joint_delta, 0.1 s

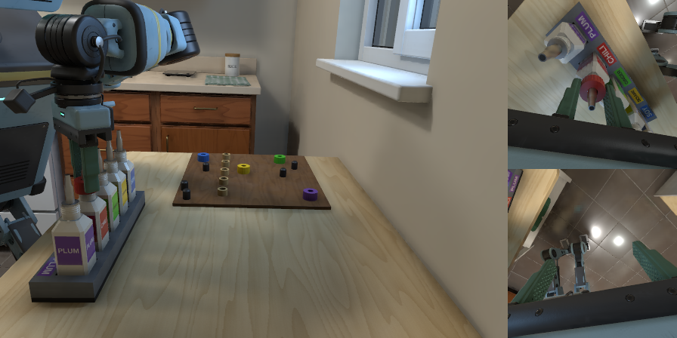R joints 153 62 -78 124 -56 112 -110, 358 -279 1041, 0 0 -100, 0 -100 0, 110. L joints 144 10 -98 86 110 -87 152, 511 -5 927, 0 -1 -100, -98 19 0, 33. Torso joints 294. Base. Camera 1062 -317 1153, -56 76 -32, 80 60 4

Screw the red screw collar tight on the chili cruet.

L482502524499482482325486 B500500500
